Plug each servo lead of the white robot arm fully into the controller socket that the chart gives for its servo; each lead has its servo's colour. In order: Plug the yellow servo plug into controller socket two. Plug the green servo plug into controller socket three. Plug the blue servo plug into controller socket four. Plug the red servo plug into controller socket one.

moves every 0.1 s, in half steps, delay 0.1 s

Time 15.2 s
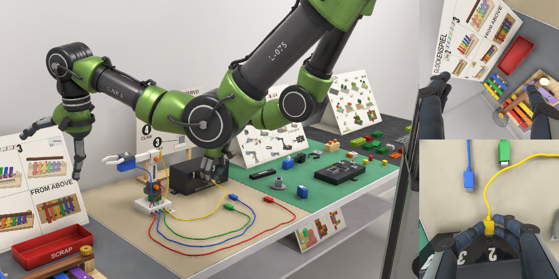C518 R513658627492600497431492428011t500485644i512515647m488513647e570572566 L416597512448582524579557477126t500575645i512426647m488426647e508557467

R489498506500496496500
R490498509
R492498510
R492498510
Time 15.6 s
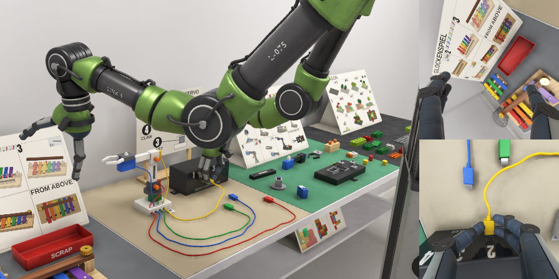C518 R511658628494600497432493427011t500485644i512515647m488513647e567571568 L416597512448582524579557477126t500575645i512426647m488426647e508557467

R489496511
R488498513t500525487i500478489m500477489
R486498514
R484498517
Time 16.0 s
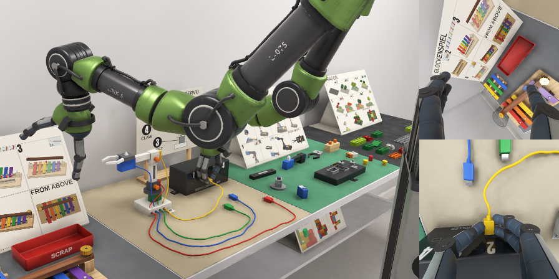C518 R510658630495600496432494427011t500486644i512515647m488514647e565569570 L416597512448582524579557477126t500575645i512426647m488426647e508557467

R484498517
R485498515
R493498508
R497498503
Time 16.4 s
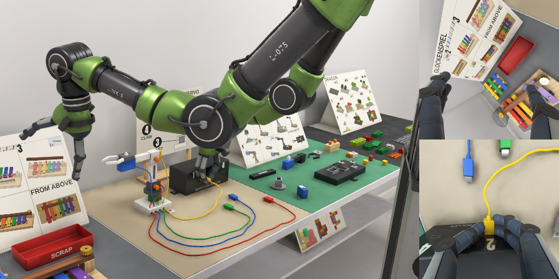C518 R509658631495600496432494427011t500486644i512515647m488514647e563568571 L416596512448582524579557477126t500575645i512426647m488426647e508557467

R500498500
R503498497
R503498497
R503498497
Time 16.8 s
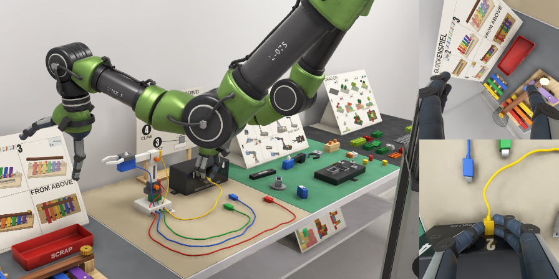C518 R509658631494600497432494427011t500485644i512514647m488513647e564569570 L416597512448582524579557477126t500575645i512426647m488426647e508557467

hold
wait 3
R503498497t500524488
R504498495
hold
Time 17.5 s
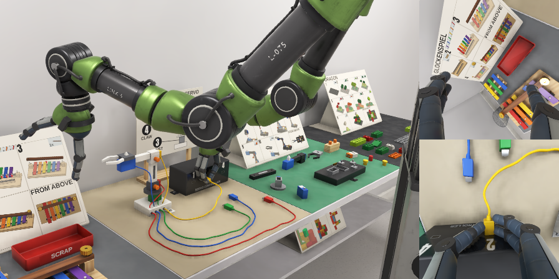C518 R509658631494600497432494427011t500485644i512514647m488513647e565569570 L416597512448582524579557477126t500575645i512426647m488426647e508557467

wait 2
R503498497t500513495i500488495m500488495
Rt500499500i500499500m500499500
Rt500499500i500501500m500501500
R503496497t500498500i500503500m500503500
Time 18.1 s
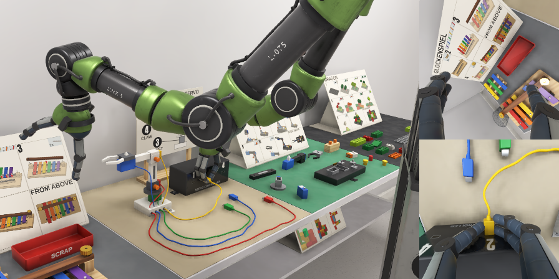C518 R509658630494600497432494427014t500484645i512515647m488514647e565569570 L416597512448582524579557477126t500575645i512426647m488426647e508557467

R504476495t500497500i500504500m500503500
R509456489t500492500i500508500m500509500
R525454460503498499500t500486501i500513500m500514500
R546466426t500489501
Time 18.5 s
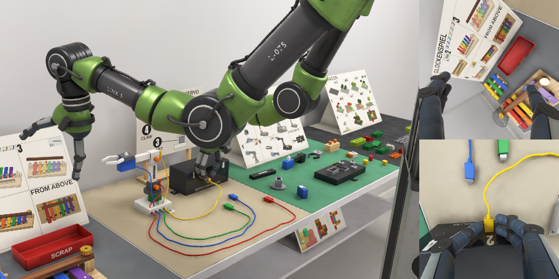C518 R510654630494600497432494427026t500478645i512521647m488520647e566570569 L416597512448582524579557477126t500575645i512426647m488426647e508557467

R561486398505496498500
R570504382508496497500t500498500
R572520378508494497500m500501500
R567534385508496497500
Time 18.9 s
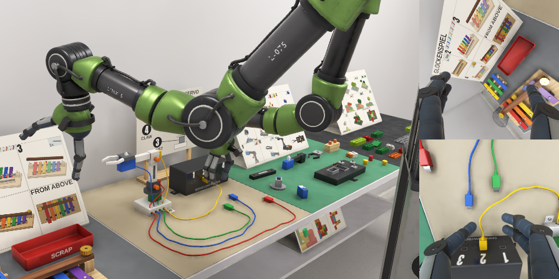C518 R519652614496600500433497425044t500469646i512530647m488530647e579575557 L416597512448582524579557477126t500575645i512426647m488426647e508557467

R553544412
R537548442
R519538469
hold
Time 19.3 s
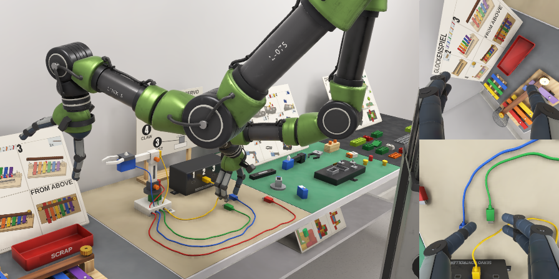C518 R528659600497600503434501424044t500469646i512530647m488530647e591577549 L416597512448582524579557477126t500575645i512426647m488426647e508557467

hold
R503500497
hold
hold
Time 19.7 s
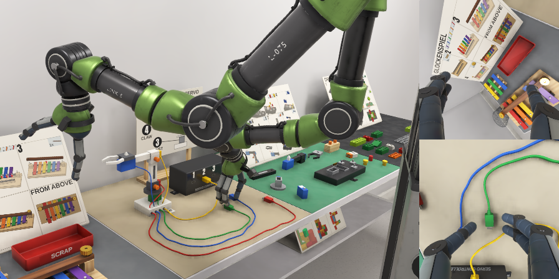C518 R528661599497600503435500424044t500469646i512530647m488530647e592577548 L416597512448582524579557477126t500575645i512426647m488426647e508557467

R503510499500504500500t500505500i500494500m500494500
R502524501500508500500
R500532500500508500500t500505500i500494500m500494500
R500530500500508500500t500505500i500494500m500494500
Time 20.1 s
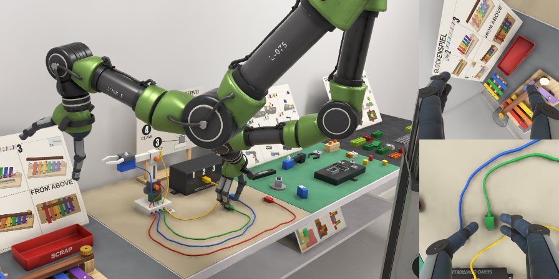C518 R528663599497600503433500426035t500473646i512526647m488526647e591577549 L416597512448582524579557477126t500575645i512426647m488426647e508557467

R503524499t500505500i500494500m500494500
R502516501t500505500i500494500m500494500
Rt500505500i500494500m500494500
Rt500505500i500494500m500494500
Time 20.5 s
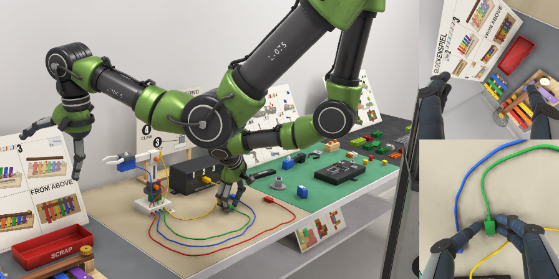C518 R528667599497600503431500428023t500479646i512519647m488519647e589577550 L416597512448582524579557477126t500575645i512426647m488426647e508557467

Rt500505500i500494500m500494500
Rt500505500i500493499m500494499
Rt500501500i500493499m500499499
R503502499t500502499i500497499m500497499
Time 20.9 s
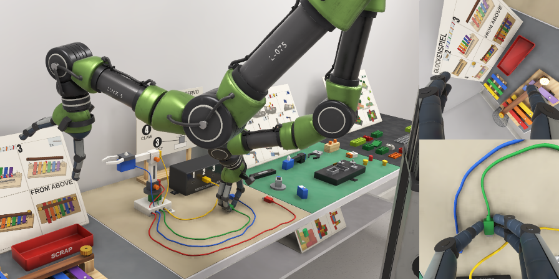C518 R528667599497600503431500428015t500483646i512515647m488515647e589577550 L416597512448582524579557477126t500575645i512426647m488426647e508557467

Rt500512495i500491496m500490496
R503498499t500522490i500484493m500482493
R502484501t500528485i500478490m500478490
R502464505t500526486m500478490
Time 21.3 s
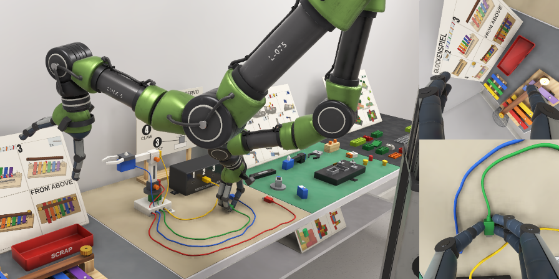C518 R528667599497600503431500428011t500485645i512514647m488514647e589577550 L416597512448582524579557477126t500575645i512426647m488426647e508557467

R500442522
R499430540499500502500
R497442570497500503500
R497464598494500504500
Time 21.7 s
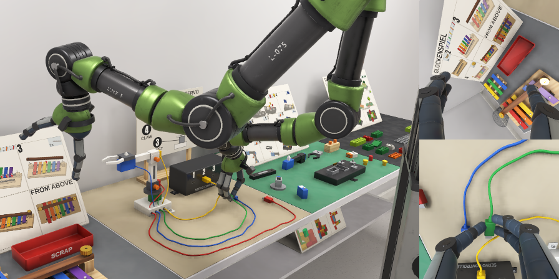C518 R528658603496600503431499428009t500487644i512512646m488514647e590577549 L416597512448582524579557477126t500575645i512426647m488426647e508557467

R497486618493500506500
R497498624493500506500
R492504614496502505500
R483506599497502503500
